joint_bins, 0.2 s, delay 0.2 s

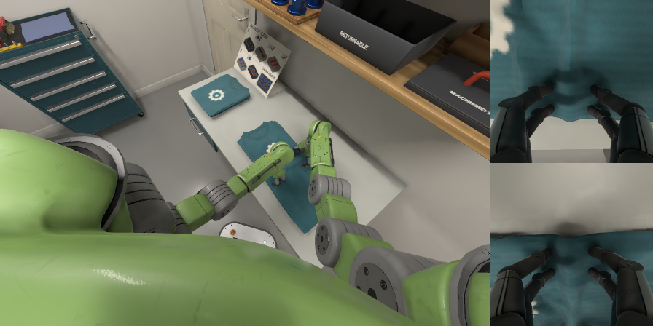R joints -3 23 24 35 150 99 -75, 593 -176 18, 0 0 -100, -67 -74 0, 52, tips 18 -35 146, 18 33 146, -18 35 146, -18 -35 146. L joints -33 -6 52 39 32 -102 113, 439 -39 18, 0 0 -100, -67 -74 0, 53, tips 18 35 146, 18 -34 146, -18 -35 146, -18 35 146. Torso joints 803. Base. Camera 92 17 829, 43 12 -90, 27 -96 0

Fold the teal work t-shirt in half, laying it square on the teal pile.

128 127 129 129 128 129 128 0 128 132 128 128 126 129 128 126 129 128 130 129 128 127 128 128 128 128 128 0 128 123 127 128 130 128 128 131 128 128 125 128 128 128 128 128
